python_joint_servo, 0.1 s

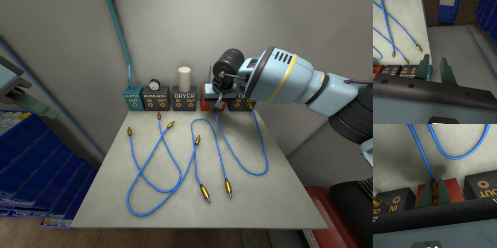R joints 125 24 -89 80 -102 84 -123, 648 -124 46, 29 -1 -96, 1 100 -1, 14. L joints 152 72 -90 121 -76 95 -146, 440 328 197, 29 -9 -95, 30 95 0, 25. Torso joints 341. Base. Head 0 45. Camera 216 0 383, 70 0 -71, 0 -100 0
right.servo_j([2.174, 0.415, -1.553, 1.393, -1.784, 1.464, -2.152])
right.gripper.move(0.014)
left.servo_j([2.656, 1.255, -1.564, 2.110, -1.324, 1.666, -2.555])
left.gripper.move(0.025)
torso.move(0.341)
base.move(0.000, 0.000, 0.000)
head.move(0.000, 0.793)

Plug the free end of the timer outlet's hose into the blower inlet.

right.servo_j([2.173, 0.413, -1.553, 1.385, -1.788, 1.459, -2.156])
right.gripper.move(0.000)
left.servo_j([2.654, 1.254, -1.564, 2.108, -1.325, 1.665, -2.556])
